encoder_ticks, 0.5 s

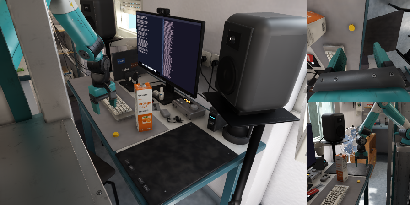R joints 54 40 115 0 25 -68, 473 -440 166, 0 0 -100, -23 97 0, 69. Torso joints 724. Camera -254 -234 594, 74 -46 -49, -52 -85 0
2668,2502,3355,2048,2334,1275,69,724

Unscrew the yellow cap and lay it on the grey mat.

done
